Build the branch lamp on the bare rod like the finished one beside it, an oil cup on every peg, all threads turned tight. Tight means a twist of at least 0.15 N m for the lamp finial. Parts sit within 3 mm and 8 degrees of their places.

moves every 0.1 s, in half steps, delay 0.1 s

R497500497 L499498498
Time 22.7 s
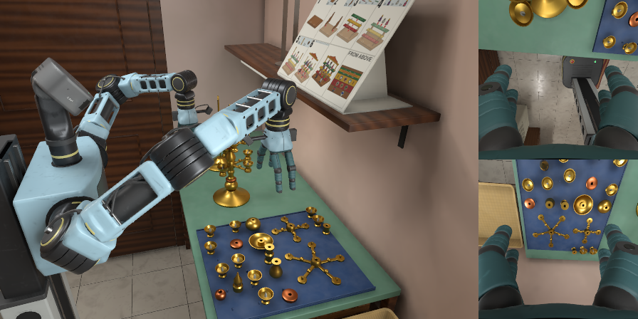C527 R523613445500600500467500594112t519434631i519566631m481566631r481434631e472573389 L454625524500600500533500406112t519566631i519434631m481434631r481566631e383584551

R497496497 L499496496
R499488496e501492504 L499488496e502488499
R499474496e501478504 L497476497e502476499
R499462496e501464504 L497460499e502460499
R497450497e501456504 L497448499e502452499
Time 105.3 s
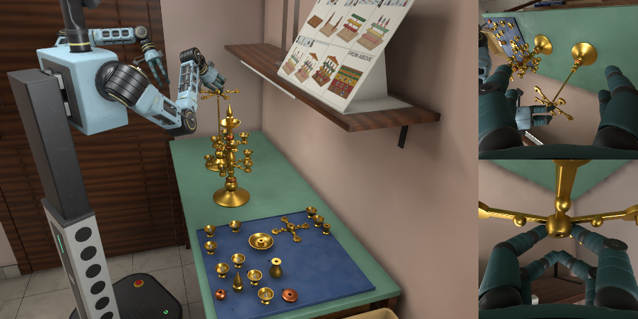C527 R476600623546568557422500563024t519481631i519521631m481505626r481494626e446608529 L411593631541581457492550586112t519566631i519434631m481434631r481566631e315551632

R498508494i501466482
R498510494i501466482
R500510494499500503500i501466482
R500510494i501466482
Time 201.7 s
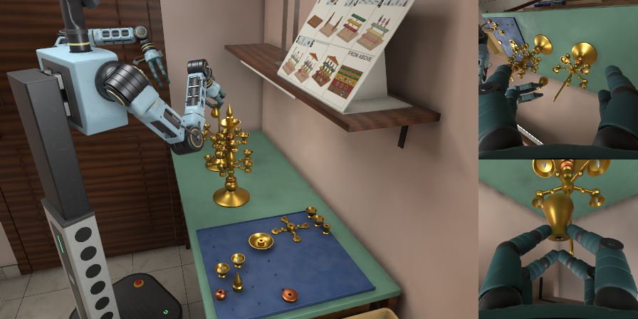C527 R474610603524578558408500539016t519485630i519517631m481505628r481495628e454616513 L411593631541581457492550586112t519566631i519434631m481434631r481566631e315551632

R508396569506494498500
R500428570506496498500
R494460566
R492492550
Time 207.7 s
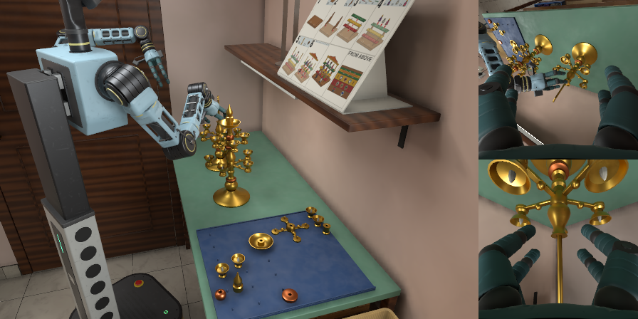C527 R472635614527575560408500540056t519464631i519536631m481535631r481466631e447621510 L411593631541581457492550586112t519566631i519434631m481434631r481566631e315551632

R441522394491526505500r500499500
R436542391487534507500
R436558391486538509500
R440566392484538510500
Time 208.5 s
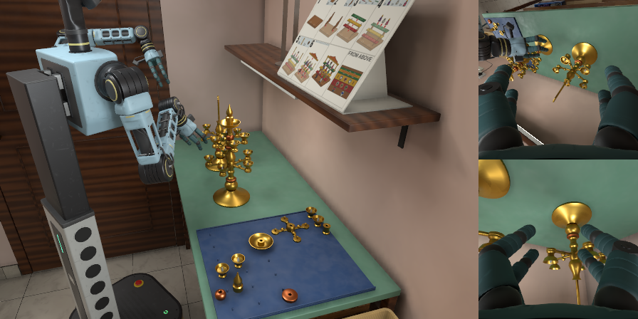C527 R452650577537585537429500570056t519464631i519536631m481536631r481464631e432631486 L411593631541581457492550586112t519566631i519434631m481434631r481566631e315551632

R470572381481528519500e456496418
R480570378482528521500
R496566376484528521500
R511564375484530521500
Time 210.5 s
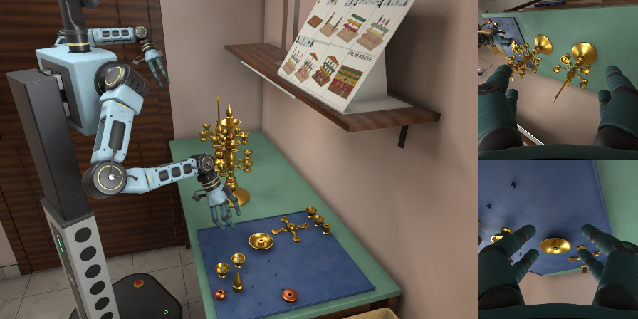C527 R492676477542590487530500595056t519464631i519536631m481536631r481464631e412612436 L411593631541581457492550586112t519566631i519434631m481434631r481566631e315551632

R575492384487536471500
R573496385485536471500
R571498383484536472500
R571502383482536473500
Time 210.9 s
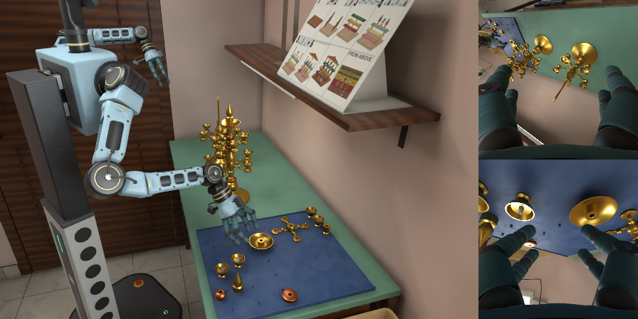C527 R505675457551581471549500587056t519464631i519536631m481536631r481464631e411612437 L411593630541581457492550586112t519566631i519434631m481434631r481566631e315551632

R571506383482534473500
R571512385480532475500
R569518390482528479500
R565524402484524485500
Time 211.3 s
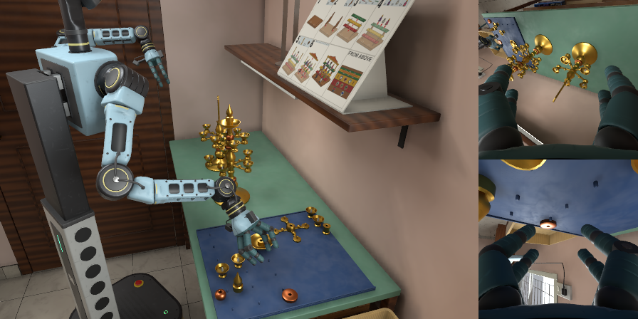C527 R518676436555569453565500576056t519464631i519536631m481536631r481464631e416616440 L411593631541581457492550586112t519566631i519434631m481434631r481566631e315551632

R553526424490516489500
R538524446493510492500
R522516471
R507510489497502499500
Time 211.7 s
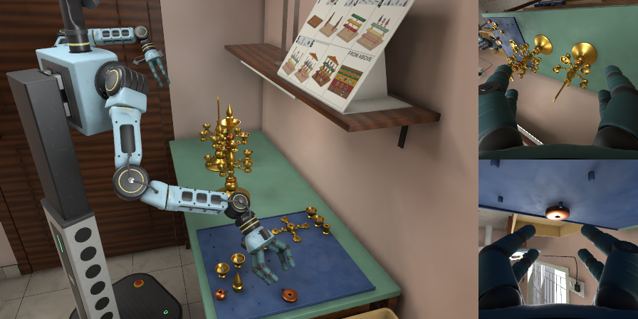C527 R527680423554562443572500569056t519464631i519536631m481536631r481464631e425618444 L411593630541581457492550586112t519566631i519434631m481434631r481566631e315551632

hold
R498500501
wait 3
R499500503
hold
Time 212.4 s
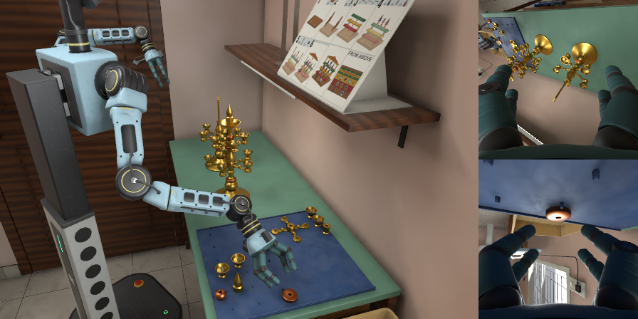C527 R527680422554561442573500569056t519464631i519536631m481536631r481464631e427619445 L411593630541581457492550586112t519566631i519434631m481434631r481566631e315551632

hold
R498500501
hold
hold
R509510488
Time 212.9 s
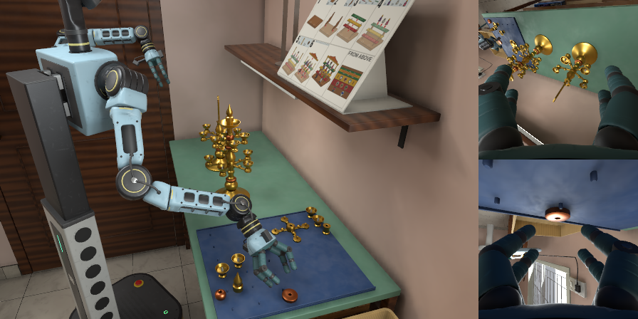C527 R527681423554561442573500569056t519464631i519536631m481536631r481464631e427619445 L411593630541581457492550586112t519566631i519434631m481434631r481566631e315551632

R518522479
R528532466
R532538465
R529534468
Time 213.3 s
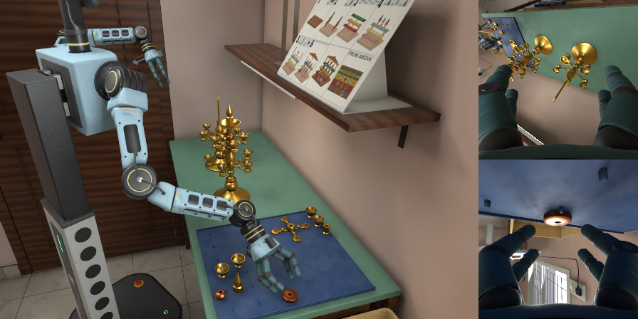C527 R531684419554561442573500569056t519464631i519536631m481536631r481464631e430619446 L411593630541581457492550586112t519566631i519434631m481434631r481566631e315551632

R523524475
R512512485
hold
hold
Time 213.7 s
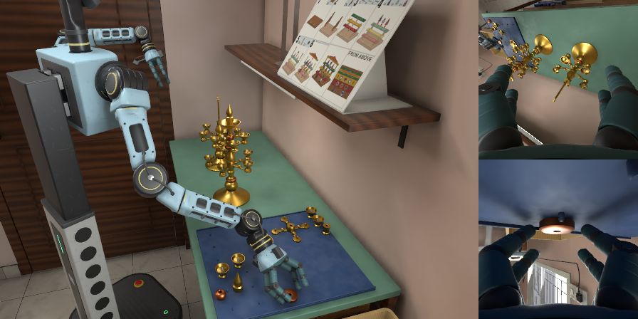C527 R535689415554561442573500569056t519464631i519536631m481536631r481464631e437619448 L411593630541581457492550586112t519566631i519434631m481434631r481566631e315551632

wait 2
R497504499502498499500t500506500i500494500m500494500r500506500
R497508499t500512500i500488500m500488500r500512500
R496508499t500512500i500488500r500512500
R496508501502496499500t500512500i500488500m500488500r500512500
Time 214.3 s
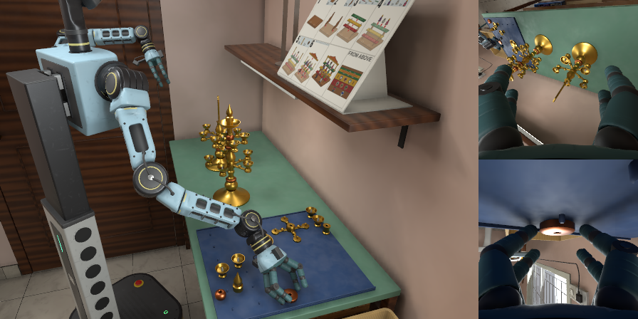C527 R535689415555561443572500569048t519468631i519532631m481532631r481468631e437619448 L411593630541581457492550586112t519566631i519434631m481434631r481566631e315551632

Rt500506500i500487500m500489500r500512500
R499508498502496499500t500502499i500495498m500498499r500503499
R499508498t500506498i500490497m500496498r500505498
Rt501509497i500487495m500493497r500507497
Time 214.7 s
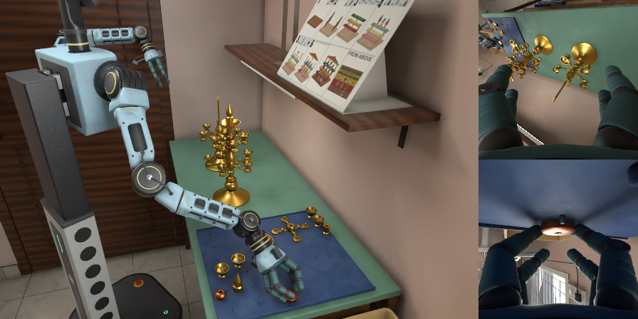C527 R534689416556561444571499570037t518473632i519526632m481520631r481481631e437619448 L411593631541581457492550586112t519566631i519434631m481434631r481566631e315551632

Rr500507497
Rt501511498i500485496m500493498r500507498
hold
R497504499t501512497i500482495m500495498r500505498
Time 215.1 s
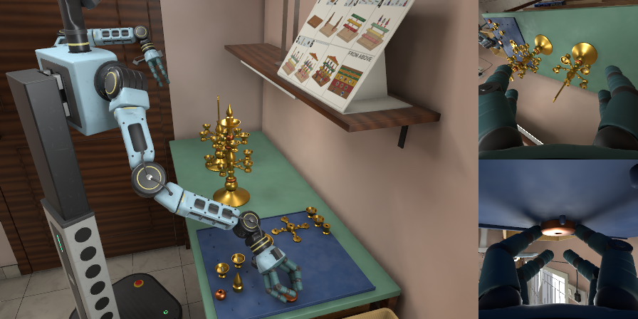C527 R535689415556561445571499571036t518474631i519526631m481514628r481487628e437619448 L411593631541581457492550586112t519566631i519434631m481434631r481566631e315551632

R497486499t501513496i500480494m500494498r500505498
R499464503t501514496r500505498
R496438518500496500500i500479494
R493422541503492501500t500509498i500485496m500504501r500496501
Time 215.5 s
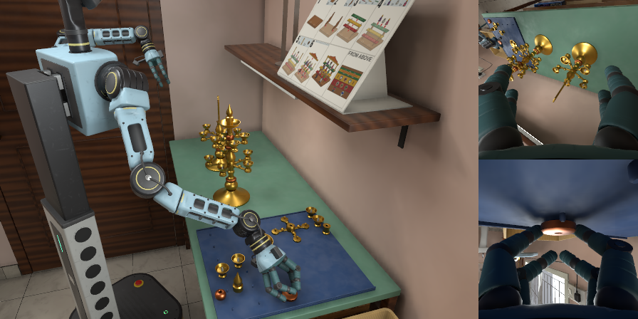C527 R535688416556562445571499571035t519475631i519526631m481508626r481492626e435618446 L411593630541581457492550586112t519566631i519434631m481434631r481566631e315551632

R487416571503486503500t500508499i500487497m500506503r500494503
R487414594506480504500t500509498i500484496m500504502r500496502e469478467
R484418610505476507500t500511497i500483495m500500501r500500501e477480470
R487424617505474507500t499512496i500481494m500496498r500504498e485482476
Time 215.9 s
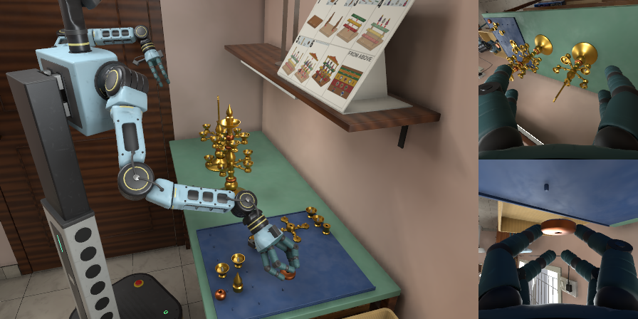C527 R533674426559564450566499575036t519475631i519526631m481512628r481488628e429616441 L411593630541581457492550586112t519566631i519434631m481434631r481566631e315551632

R486428620505474507500t499513496i500479493m500495497r500505497
R486430622505472507500m500496498
R485432624505472507500i500479494r500502499
R485434624505470509500
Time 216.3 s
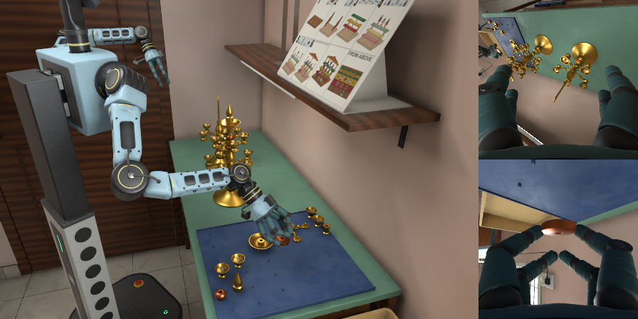C527 R531662446563567461554499584035t518475630i519526631m481508626r481492626e427613438 L411593630541581457492550586112t519566631i519434631m481434631r481566631e315551632

R487434624505470507500
R489434623503468508500
R489434625503466508500
R489434625503466508500
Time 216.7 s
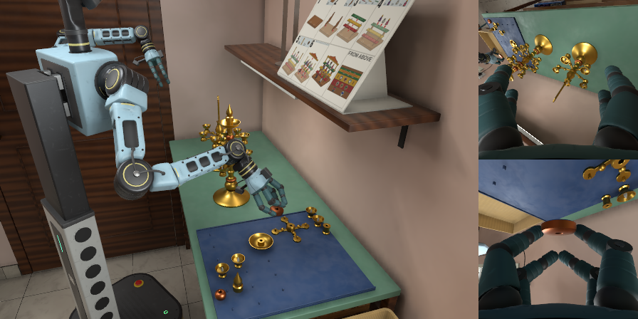C527 R529652465565571472540499591035t518475630i519526631m481507626r481492626e431612437 L411593630541581457492550586112t519566631i519434631m481434631r481566631e315551632

R489432625503464508500
R491432622502462506500
R491430622502460506500
R493430622501458504500
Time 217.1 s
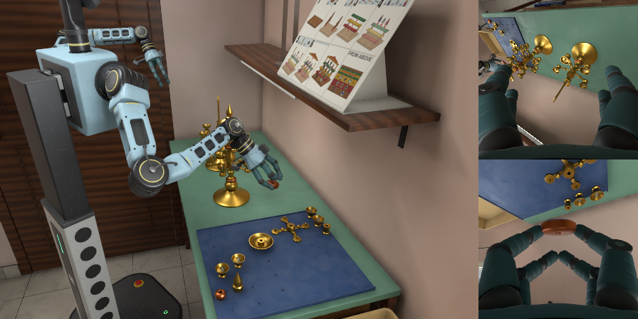C527 R528640489566574488519500598035t518475630i519526631m481507626r481492626e441611440 L411593630541581457492550586112t519566631i519434631m481434631r481566631e315551632

R493426622501458504500
R492426620499456504500
R489424617499454503500
R486422615500452500500
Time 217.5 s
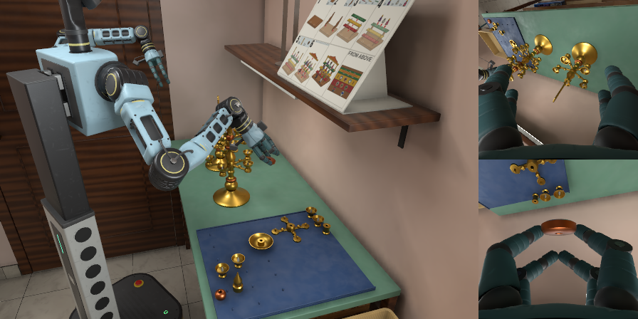C527 R527629510565576504495500600035t518475630i519527631m481507626r481492626e454608445 L411593630541581457492550586112t519566631i519434631m481434631r481566631e315551632

R482420615502450499500
R477418612503450497500
R468416607502450495500
R459414604504450492500
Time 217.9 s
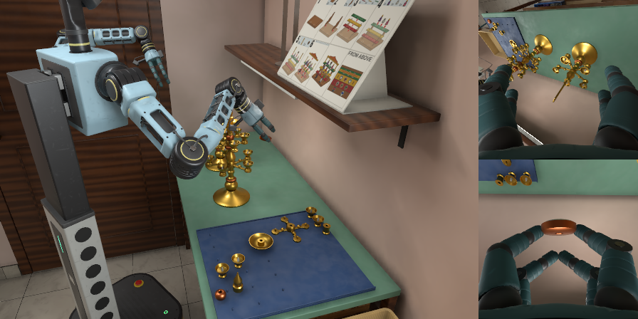C527 R524616530561576521467500595035t518475630i519527631m481507626r481492626e465604453 L411593630541581457492550586112t519566631i519434631m481434631r481566631e315551632

R447416600506452492500
R438420599507452491500
R428430596509454490500
R420440597509452490500
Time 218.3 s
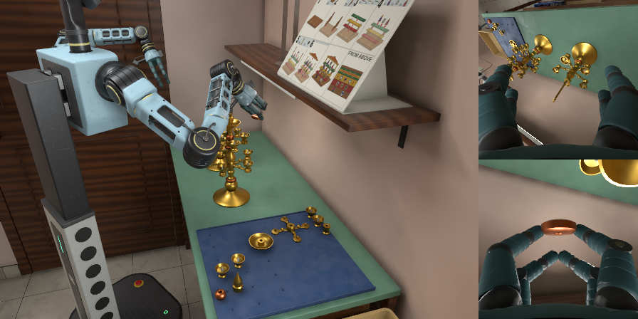C527 R516602548556573539443501582035t518475630i519527631m481507626r481492626e473601462 L411593631541581457492550586112t519566631i519434631m481434631r481566631e315551632

R414460599510452492500e510510569
R412478604509452495500
R416496609506454498500
R419508612504456499500
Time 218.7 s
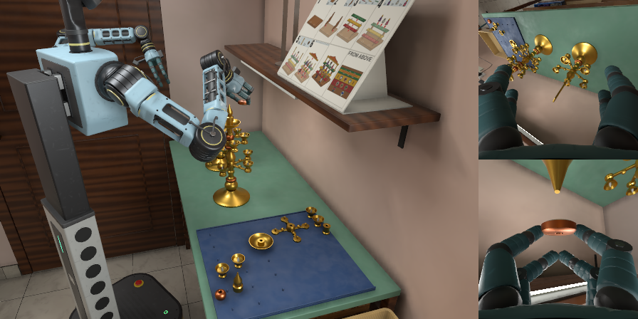C527 R502595566546569556423501563035t518475630i519527631m481507626r481492626e475602473 L411593630541581457492550586112t519566631i519434631m481434631r481566631e315551632

R422516615502460499500
R427520615504464499500
R432516620504470499500
R438510624506476498500
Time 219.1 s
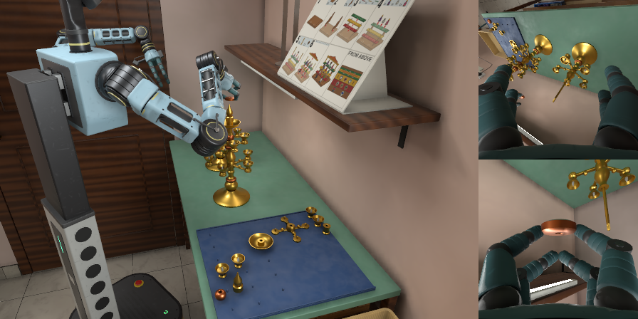C527 R489597586532568566410501543035t518475630i519527631m481507626r481492626e475604487 L411593631541581457492550586112t519566631i519434631m481434631r481566631e315551632

R443500627509486497500e474502605
R450494626511494496500
R459496617511500496500
R467500599509502497500
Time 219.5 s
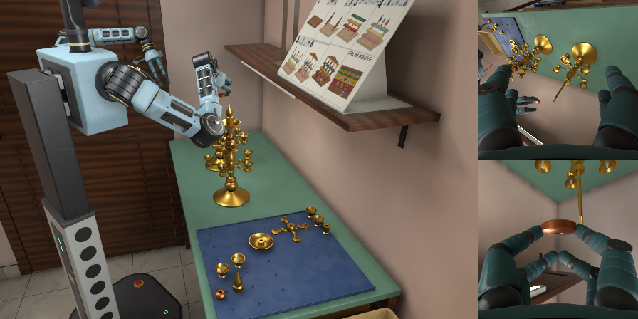C527 R480599605526566571406500534035t518475630i519527631m481507626r481492626e471604504 L411593631541581457492550586112t519566631i519434631m481434631r481566631e315551632

R477510568
R488514538
R497512514
hold
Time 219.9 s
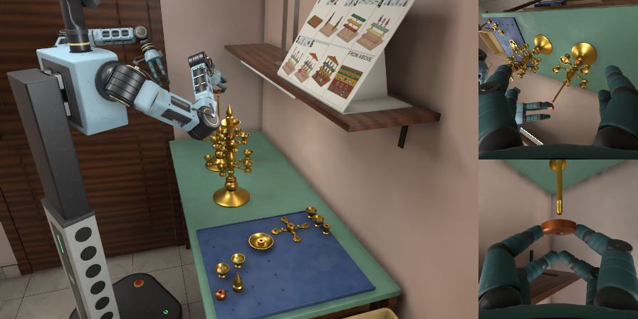C527 R475600621527562573406501534035t518475630i519527631m481507626r481492626e467603514 L411593631541581457492550586112t519566631i519434631m481434631r481566631e315551632

R499500498
hold
hold
hold
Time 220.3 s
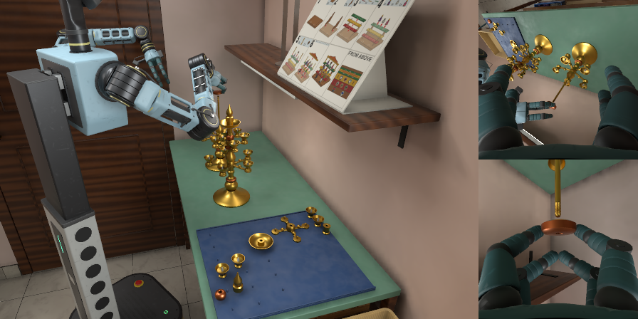C527 R475601622527562574406500535035t518475630i519527631m481507626r481492626e467603515 L411593631541581457492550586112t519566631i519434631m481434631r481566631e315551632

hold
R502496493t501512497i499478493
hold
hold
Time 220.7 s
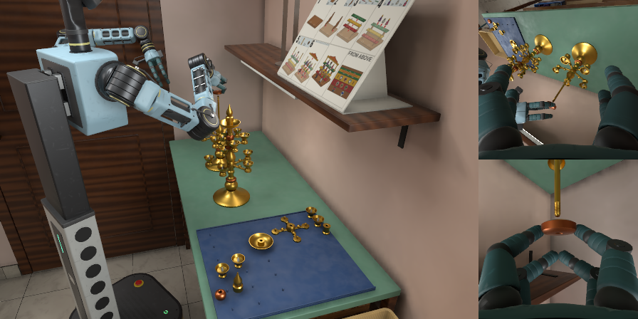C527 R475601622527562574406500535035t519475630i519527631m481507626r481492626e467603515 L411593631541581457492550586112t519566631i519434631m481434631r481566631e315551632

hold
hold
R501500496
R501504496
R502508495
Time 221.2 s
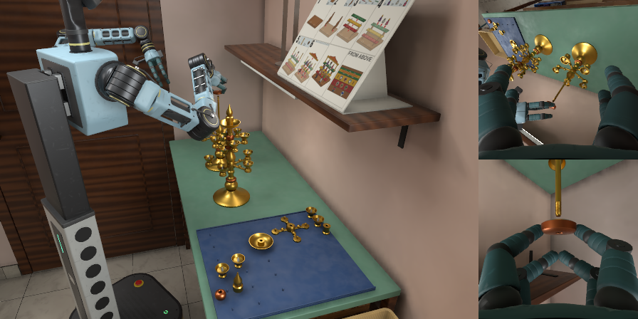C527 R475601622527562574406500535035t519475630i519527631m481507626r481492626e467603514 L411593631541581457492550586112t519566631i519434631m481434631r481566631e315551632

R501512496
R501514496
R501514496
R501512496
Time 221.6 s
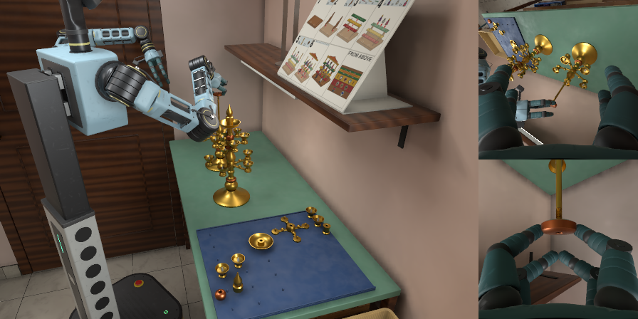C527 R475603622527562574406500535035t519475630i519527631m481507626r481492626e467604513 L411593631541581457492550586112t519566631i519434631m481434631r481566631e315551632

R501512496
R499512496
hold
hold
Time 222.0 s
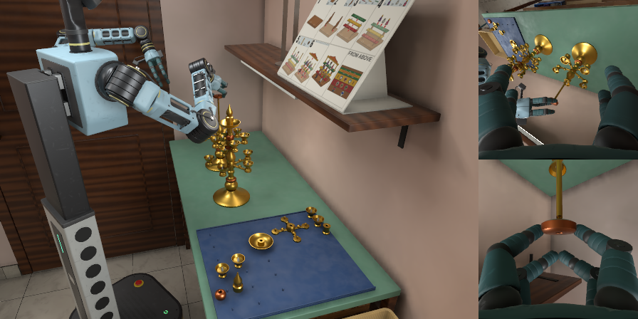C527 R475606622527562574406500535035t519475630i519527631m481507626r481492626e466605513 L411593631541581457492550586112t519566631i519434631m481434631r481566631e315551632

hold
hold
R501514496
R501532496t499510498i501480494m500501501r500499501
R501556496i501481494m500502501r500498501
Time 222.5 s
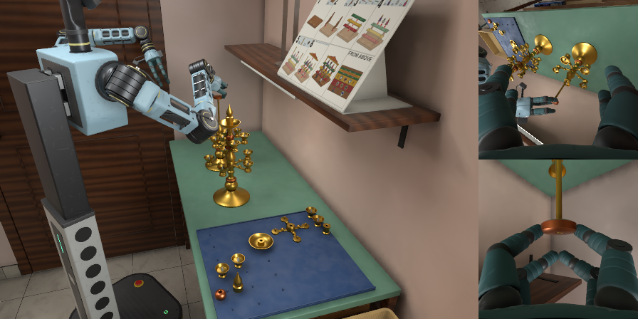C527 R475607622527562574406500535035t519475631i519527631m481507626r481492626e466605512 L411593631541581457492550586112t519566631i519434631m481434631r481566631e315551632

R499570496i501481494m500503501
R501584496t500509498i501482495r500498501
R501592496i501482495
R501586496i501483495
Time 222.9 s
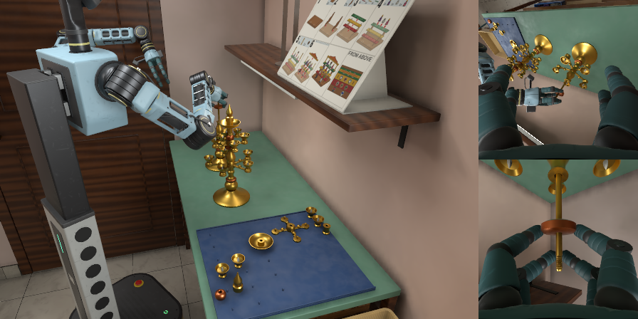C527 R475620622527562574406500535035t518475631i519526631m481510627r481491627e464609509 L411593631541581457492550586112t519566631i519434631m481434631r481566631e315551632

R501576496i501483495r500499500
R501554496i501483495
R501536496i501483495m500501500
R501518496
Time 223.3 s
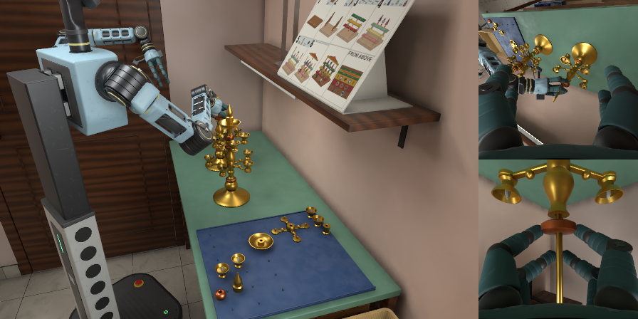C527 R475632622527562574406500535035t519475631i519526631m481510627r481490627e462613506 L411593631541581457492550586112t519566631i519434631m481434631r481566631e315551632

R501508497
hold
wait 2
R501498497500502500500t500505499i501491498
R501496497502504499500t499500500i500499500
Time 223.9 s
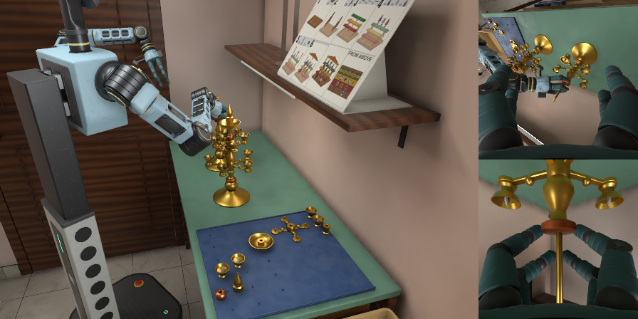C527 R475634622527562574406500535035t519475631i519526631m481511627r481490627e461614506 L411593631541581457492550586112t519566631i519434631m481434631r481566631e315551632

R501496497502506499500t500498500i500502500m500502500r500498500
R499498496502506499500t500495500i500504500m500505500r500495500
R499498496500506500500t500489500i500510499m500517502r500483502
R497498492500506500500t500490500i500512499m500520503r500479503
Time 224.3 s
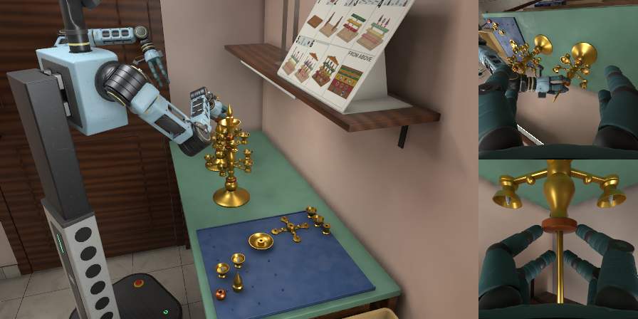C527 R475634622530561573407500537040t518473631i519529631m481513627r481488627e461614506 L411593631541581457492550586112t519566631i519434631m481434631r481566631e315551632

R490490478t500494500i500506500m500518503r500481503
R482482455i500501500m500512502r500487502
R473466429m500507501
R471450406498498501500r500496501
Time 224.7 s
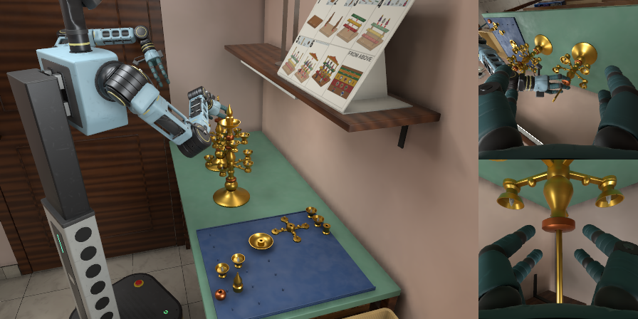C527 R474633619531561573408500540058t518464631i519538631m481532630r481468630e460615504 L411593631541581457492550586112t519566631i519434631m481434631r481566631e315551632

R481434392496492501500
R500424387492486503500i500499500e539480420
R522418388491478503500e549464419
R535416390489472504500
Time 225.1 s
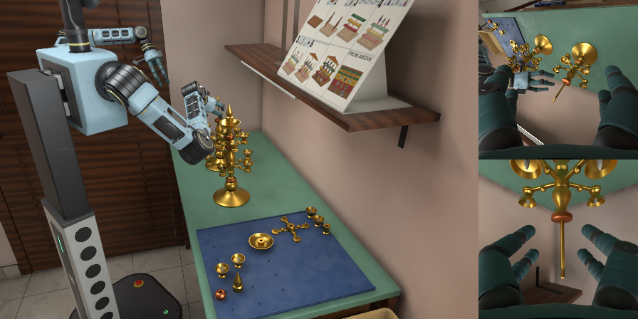C527 R470624605530562573407500538057t518464631i519537631m481535631r481464631e465615492 L411593631541581457492550586112t519566631i519434631m481434631r481566631e315551632

R544414391491468503500
R546414392490466501500
R546414390494466500500
R544416386496468499500e521426399
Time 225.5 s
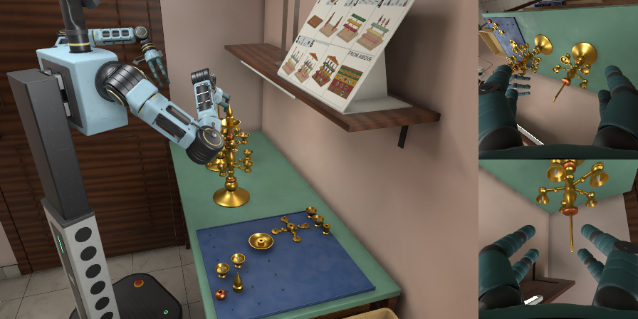C527 R477609585515567573402500520056t518464631i519536631m481535631r481464631e474605476 L411593631541581457492550586112t519566631i519434631m481434631r481566631e315551632

R543422383496472501500e508428397
R542428381494476502500e497430401
R545436378490484501500e489432409
R547446377485492501500e481448424
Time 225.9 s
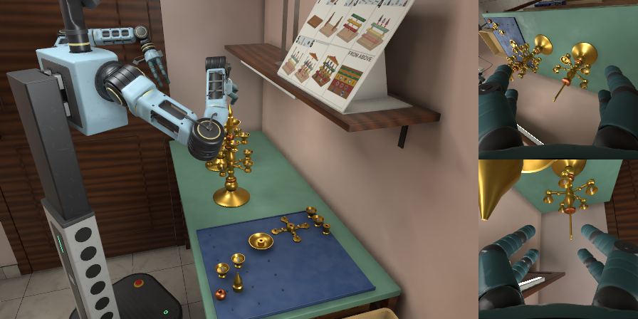C527 R484596565503569572400500504056t518464631i519536631m481535631r481464631e476593458 L411593630541581457492550586112t519566631i519434631m481434631r481566631e315551632

R556466378481502500500
R562488382478512499500
R572520393481522500500
R578548404483530500500
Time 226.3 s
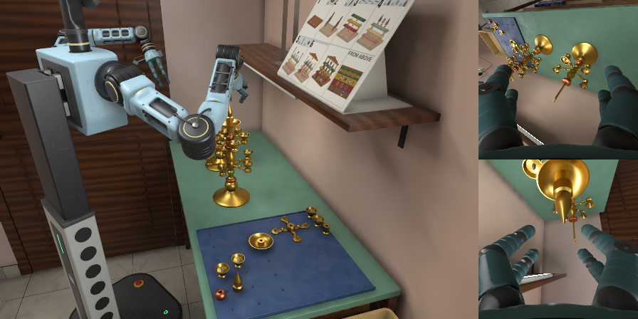C527 R493589545502576566400500503056t518464631i519536631m481535631r481464631e471587446 L411593630541581457492550586112t519566631i519434631m481434631r481566631e315551632

R580576420485534501500
R579592431490536501500
R576604439494538500500
R573608442496538499500
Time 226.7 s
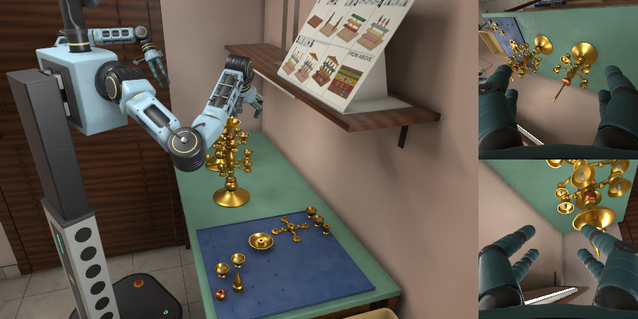C527 R505598532510580559402500518056t518464631i519536631m481535631r481464631e464595443 L411593630541581457492550586112t519566631i519434631m481434631r481566631e315551632

R568612442497538499500
R566612440499536498500
R563614437501536497500
R559612434503534497500
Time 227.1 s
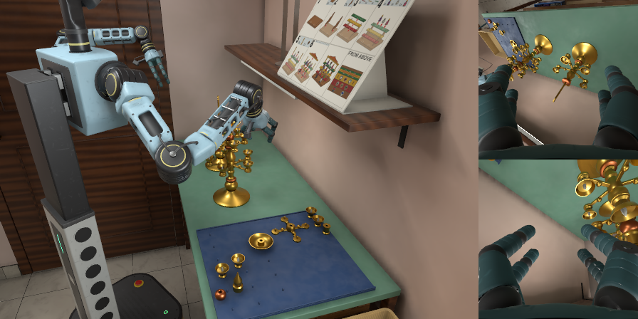C527 R517616522522581554408500538056t518464631i519536631m481535631r481464631e455603442 L411593630541581457492550586112t519566631i519434631m481434631r481566631e315551632

R555612427503532497500
R551610424505532496500
R550610420504530494500
R548610421504530494500
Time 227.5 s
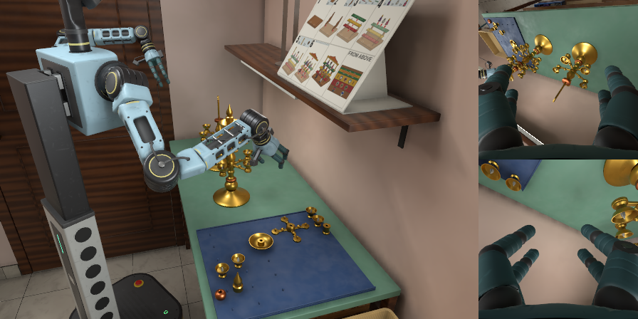C527 R529637509534579550417499556056t518464631i519536631m481535631r481464631e447609441 L411593630541581457492550586112t519566631i519434631m481434631r481566631e315551632

R546612420502528495500
R543614425502526495500
R540614435502522495500
R534610447502518495500
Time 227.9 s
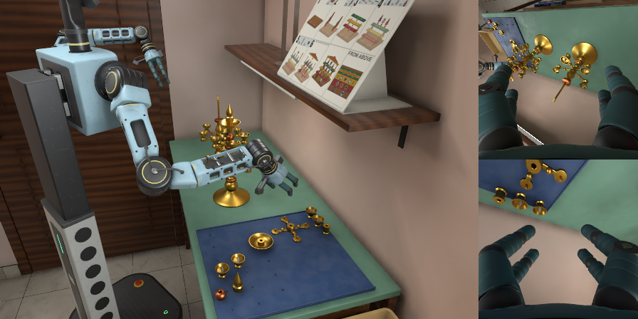C527 R537656496543577546427500569056t518464631i519536631m481535631r481464631e442613443 L411593630541581457492550586112t519566631i519434631m481434631r481566631e315551632

R526592465503514497500
R517570483
R509540495
hold
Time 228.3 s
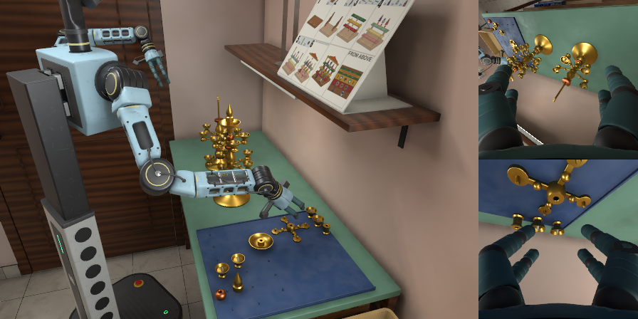C527 R543673490549575544433499574056t518464631i519536631m481535631r481464631e443617448 L411593630541581457492550586112t519566631i519434631m481434631r481566631e315551632

R499504498
hold
hold
hold
hold
